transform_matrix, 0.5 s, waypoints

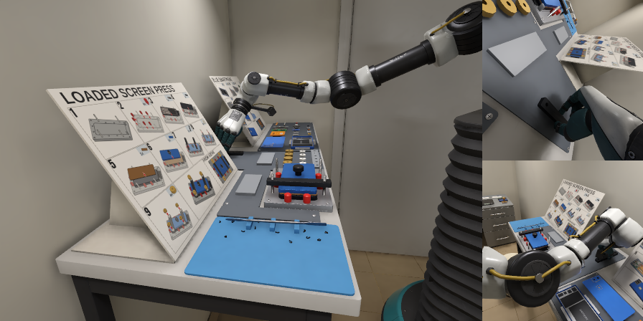R 543 -634 14, 29 -31 -91, 73 69 0, 6, tips 15 31 124, 16 61 126, 7 44 67, -10 40 59, -21 40 54. Base. Camera 935 93 240, -50 -81 -31, -84 54 -6
matrix: -0.624 0.727 0.288 0.543 0.660 0.687 -0.305 -0.634 -0.420 0.000 -0.908 0.014; gripper: 0.006; thumb: 0.015 0.031 0.124; index: 0.016 0.061 0.126; middle: 0.007 0.044 0.067; ring: -0.010 0.040 0.059; little: -0.021 0.040 0.054
base: 0.000 0.000 0.000

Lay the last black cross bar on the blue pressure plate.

matrix: -0.624 0.727 0.287 0.550 0.659 0.687 -0.306 -0.617 -0.420 -0.001 -0.908 0.040; gripper: 0.000; thumb: 0.017 0.048 0.118; index: 0.019 0.044 0.120; middle: 0.007 0.045 0.063; ring: -0.011 0.042 0.056; little: -0.021 0.041 0.052
